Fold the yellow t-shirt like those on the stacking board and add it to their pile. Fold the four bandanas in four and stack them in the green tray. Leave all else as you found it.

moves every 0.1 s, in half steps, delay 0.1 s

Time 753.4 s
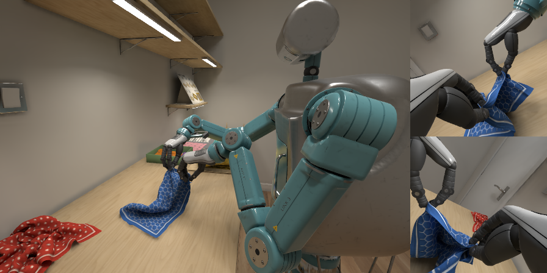C513 R465575432490594468439469428000t514541623i522553625m504550624e544560495 L485575408476593528596527493000t516459623i521444625m504444625e536586340

R508518508 L509518506499498498500
hold
hold
L500500502
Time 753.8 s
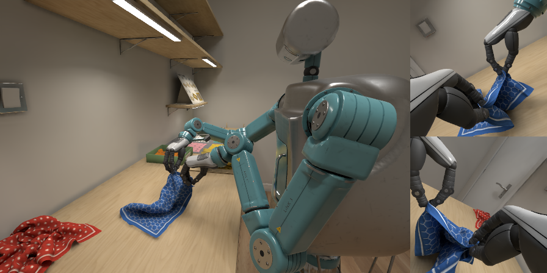C513 R467579433490595469438470427000t514541623i522553625m504550624e547561496 L487579410477593527596526494000t516459623i521444625m504444625e539587340

hold
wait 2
Le491498494
Le460490480
Le428478466
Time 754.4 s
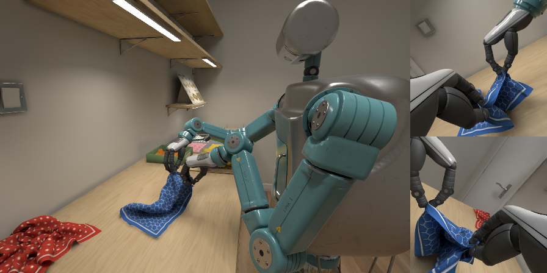C513 R467579433490595469438470427000t514541623i522553625m504550624e547561496 L487579410477593527596526494000t516459623i521444625m504444625e538587340

Le414466463
Le415458468
Le418452472
Le421446477
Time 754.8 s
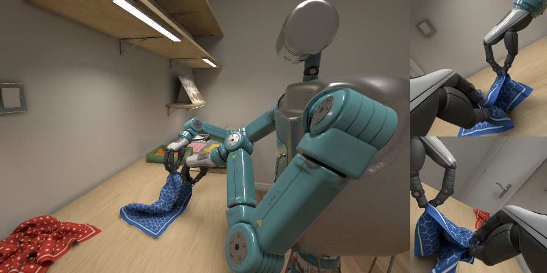C513 R467579433490595469438470427000t514541623i522553625m504550624e547561496 L487579410476593527596526494000t516459623i521444625m504444625e522580333

Le425442480
Le429438485
Le434434491
Le439430496
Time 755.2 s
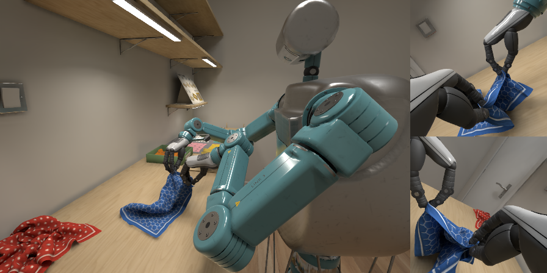C513 R467579433490595469438470427000t514541623i522553625m504550624e547561496 L487579410476593527596526494000t516459623i521444625m504444625e507569329

Le445428499
Le465448500
hold
hold
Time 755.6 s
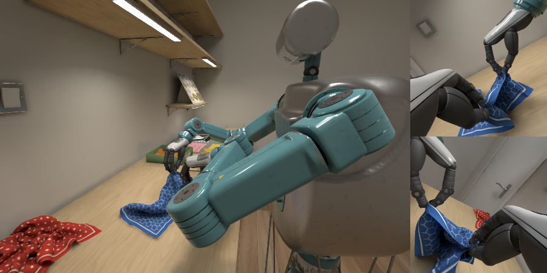C513 R467579433490595469438470427000t514541623i522553625m504550624e547561496 L487579410476593527596526494000t516459623i521444625m504444625e496555329

hold
R500502500 L500500500
R503504503 L503504503500498500500
R507508506 L507508506499496498500
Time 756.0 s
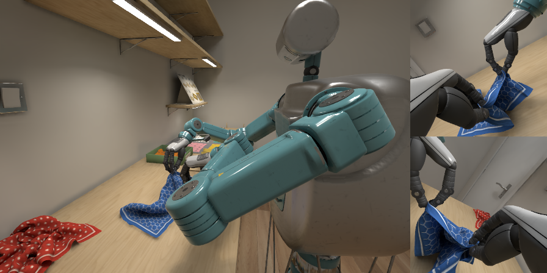C513 R467579433490595469438470427000t514541623i522553625m504550624e547561496 L487579410477593527596526494000t516459623i521444625m504444625e496555329

R512512511500500498500 L512512511499494496500
R515518514 L515518514497492493500
R521524517503500497500 L521524517497488493500
R524530518 L524528520496486493500
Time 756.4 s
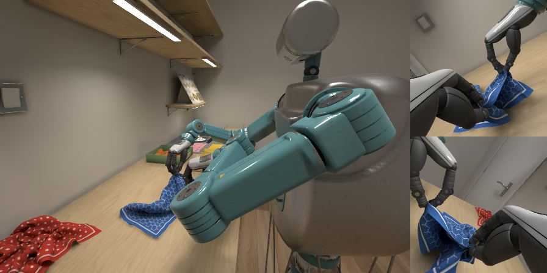C513 R470582436491595470438471427000t514541623i522553625m504550624e550562497 L490583412479595524597522499000t516459623i521444625m504444625e497557333

R526530521503500497500 L525530523496486491500e511510548
R526532521503498497500 L525530524496486491500e486470550
R524532518503498497500 L524530522496486491500e475448554
R524530518503500497500 L522530520496486491500e481450553
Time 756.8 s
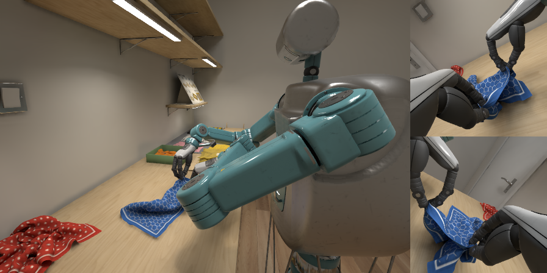C513 R476589440494596472438474426000t514541623i522553625m504550624e555563500 L495589417482596520598517508000t516459623i521444625m504444625e499558343

R524532518503500497500 L524530518496484491500e491462553
R524530520503500497500 L524530520497482493500e501468556
R524532518503500495500 L524530520497480493500e507476555
R524532518503500495500 L526530521497480493500e514484555
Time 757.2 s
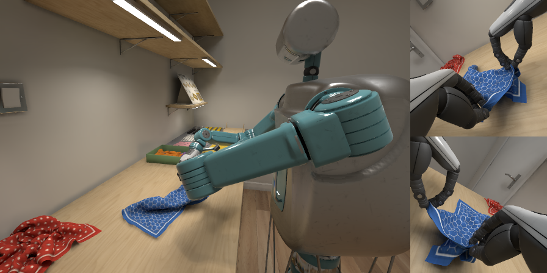C513 R480595443495596473437476426000t514541623i522553625m504550624e561563502 L500595420485598516598512518000t516459623i521444625m504444625e496549354

R524532518503500495500 L526530521497478495500e519492552
R524532518503500497500 L524530518497478495500e524498547
R521528517503500497500 L523528516497482495500e524504537
R518524512503500497500 L519524515499486496500e522506528
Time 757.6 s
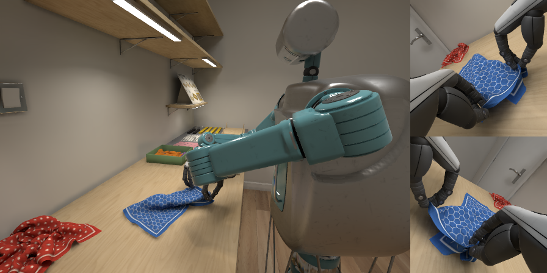C513 R486602448499597476436480425000t514541623i522553625m504550624e566563504 L506602424486598511593509535000t516459623i521444625m504444625e500547365

R512518509 L514520511499488496500e518506521
R511514507 L509512506499492498500
L503506503
hold
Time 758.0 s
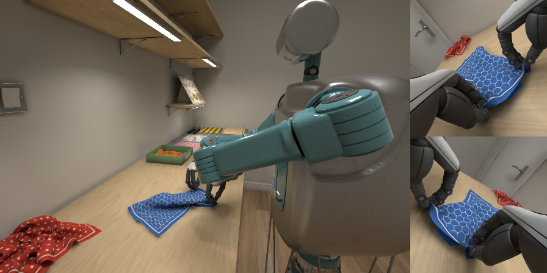C513 R489606450500597477436482425000t514541623i522553625m504550624e568563505 L508605426488599509591507541000t516459623i521444625m504444625e504548370

L500500500
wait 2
R501500502t503509497i499492497 L502500500t500493497i500506498
Rt502503499i499497499m500503501 L503500503t499498499i500503499m500500499
R503498505t502496501i499503500m500507502 L505498503t499504501i500499500m500498500
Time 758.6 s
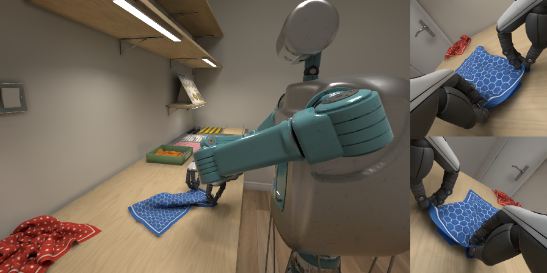C513 R489605450500597477436482425000t514541623i522553625m504550624e569563505 L508605426488599510591507541000t516459623i521444625m504444625e504548370

R503498505t501495501i499504500 L505498503t499507502i500496501m500496501e501494506
R505498505t502491501i500508500m500508501 L506498501t499509501i500494501m500494501e498490508
R503496503t501495501i500505500m500503500 L503496503t499506501i500496501m500496501e499490506
R503494503t500494500i500506500m500506500 L503494503t500505500i500496500m500496500e501492506
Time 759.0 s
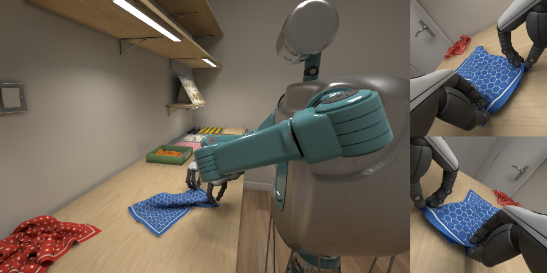C513 R489605451500597477436482425006t515536624i521557625m504558626e569563506 L510605427488599510591507541009t515465624i521441625m504441625e504547371

R503494505t500498500i500502500m500503500 L504494501t500502500i500498500m500498500e501492506
R505494505t500495500i500505500m500506500 L506494501t500504500i500495500m500496500e499492506
R503494503t500498500i500502500m500502500 L506494501t500502500i500498500m500498500e499490506
R503492503t500495500i500505500m500505500 L505492503t500505500i500495500m500495500e501490506
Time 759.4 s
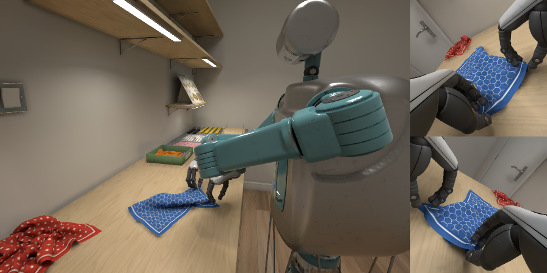C513 R490604452500597477436482425017t515531624i521563625m504563625e570562507 L510604427488599510591507541017t515469624i521437625m504437625e504546372

R503492505t500496500 L503492503e501490506
L504494501e499494504
Lm500499500e500498502
L500500500
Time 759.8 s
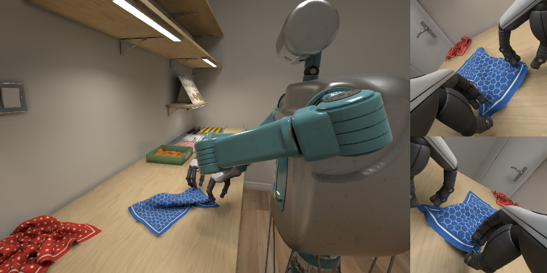C513 R491603452500597477436482425026t515526624i521567625m504568625e571561507 L511602428488599510591507541027t515473624i521432625m504432625e504544373

hold
hold
R500490500502504499500t500498500i500502500m500502500 L498492501500502500500t500503500i500498500m500498500
R500480498503508497500 L493482503500506498500
R500466498505512497500t500498500 L487466503503510497500t500502500
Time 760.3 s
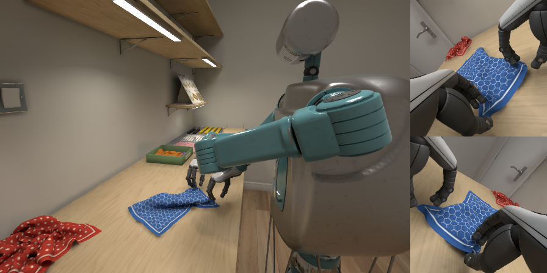C513 R491602452500597477435483426027t515526624i521568625m504568625e571561508 L511602428488599510591507541028t515474624i521432625m504432625e504543373

R500458498507518496500 L483458504503516497500e478484478
R500456500508522494500 L482456500501522496500e476490472
R498462500505526495500t500497500i500503500m500503500 L483460494501526496500t500503500i500498500m500498500e474494463
R501472496503528495500t500493500i500507500m500506500 L485468486500530498500t500506500i500494500m500494500e473498457
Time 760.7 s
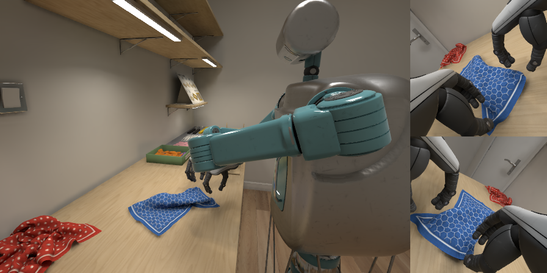C513 R491594452501598482426488433031t515524624i521570625m504570625e570558510 L508594428492599512595504531031t515476624i521430625m504430625e500540369

R501478494503530497500i500506500m500506500 L484474480498532500500e475502451
R503482495501530496500 L481478475498532500500e474502445
R504482493500528498500 L478480470498532500500
R505484489500528498500 L474482463500532500500
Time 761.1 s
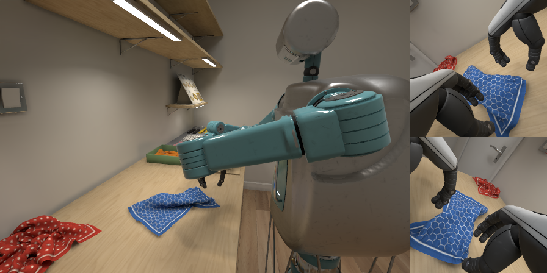C513 R491589452500599484414492450043t515518624i521576625m504576626e571557510 L505588425496599513600503509042t515481624i521425625m504424625e494540359

R505486487501528496500 L471482458500532500500
R506490485501528496500 L468484453498532500500
R506490483501528496500 L467486449498532500500
R507490481500530498500 L464488444498532500500
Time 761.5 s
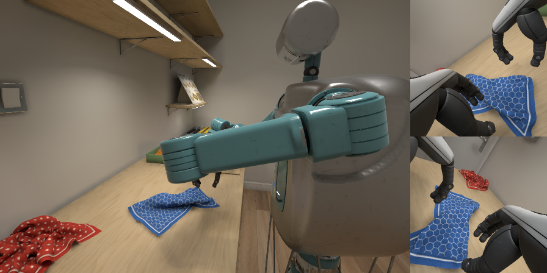C513 R492586449499599484405494468044t515517624i521576625m504576626e570560508 L499584416499599513599503485043t515482624i521424625m504424625e488535343

R507492479500528498500 L461490441498530500500
R507494479500526498500 L457492438498530500500
R507494479501526496500 L458494436500528500500
R507494477501526496500 L458494436500528500500
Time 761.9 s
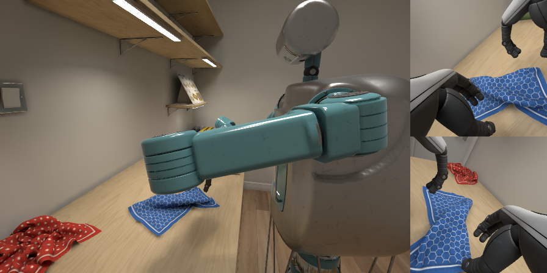C513 R493584445497599485401495488044t515517624i521576625m504576626e567564504 L491582404501599511593503463043t515482624i521424625m504424625e486529321

R507498479500524498500 L459496439498526500500
R509500481502518499500 L464496444498522500500
R508500485502514499500 L468498453500518500500
R505500489500512498500 L475500465500512500500
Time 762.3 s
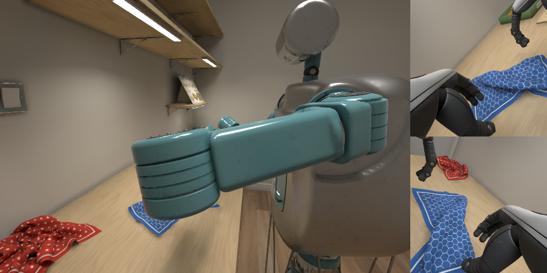C513 R495584441496599486400497505044t515517624i521576625m504576626e563569498 L483581391504599510585503447043t515482624i521424625m504424625e491525301

R502500492 L485500478500508500500
R501500496500504500500 L493500488
hold
hold
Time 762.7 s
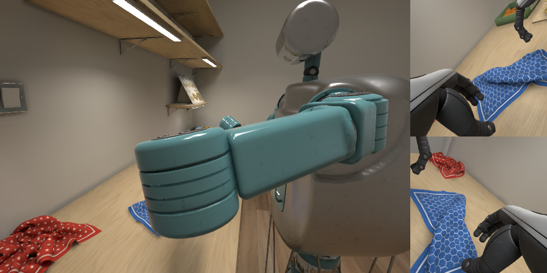C513 R495584439496599486401498511044t515517624i521576625m504576626e561571495 L480581386504599510581503441043t515482624i521424625m504424625e495523294

hold
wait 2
R503500497500504498500t500502500m500499500 L496502501t501497500i500502500m500501500
R506500493502508499500t501506500i500497500m500498500 L492502500498500500500t501493499i500504499m500502499
R510500486502512499500t500503500i500498500m500497500 L486502499t501497500i500501500m500501500
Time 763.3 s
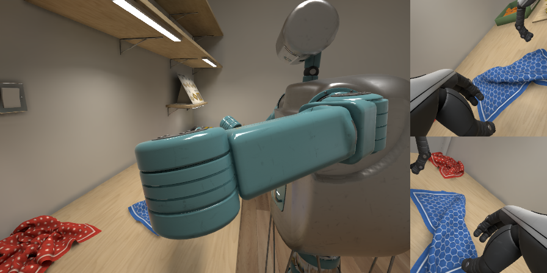C513 R496584439496599486401498512044t515518624i521576625m504576626e561571494 L479581386504599510581503441042t515481624i521425625m504424625e495523294

R514500483502518499500t500503500m500498500 L480500499498502501500t500494499i500503499m500502499
R518502477502522499500t500507499i500495499m500497499 L476502498t500502500i500500501m500501500e498488501
R518504476504526499500t500499500i500499500m500499500e477514460 L474504498498502501500
R517504479503522497500e474506471 L478504499t500504501
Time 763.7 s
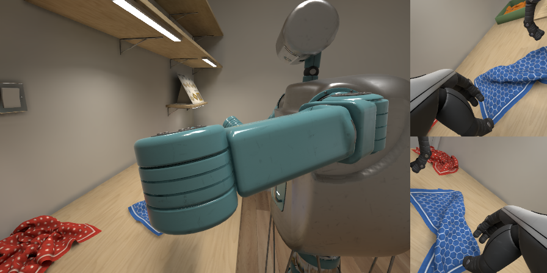C513 R498584435496599488403499524036t515523624i521573625m504573625e558574488 L476582386504600509580502440034t515476624i521428625m504426625e494522294

R510502482502516499500e467490490 L484504498498500501500
R506496475500510500500e431442529 L488504499
R508500483500512498500e401384561 L488504499500500502500
R514508495503522495500e391358552 L485506501498502501500
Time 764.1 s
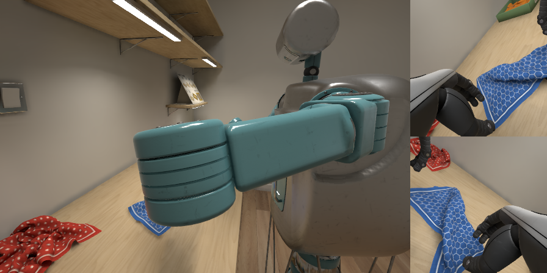C513 R501584430495599490407499536037t515521624i521573625m504573625e549570487 L472582385503600507580502440039t515480625i521427626m504426625e494521295

R516512494503528495500e392358513 L482510500497502503500
R515510489505530495500e402376479 L480512499497502503500
R513510489505530495500e421400459 L482514498
R511512488503530497500e440426451 L484514498498500501500
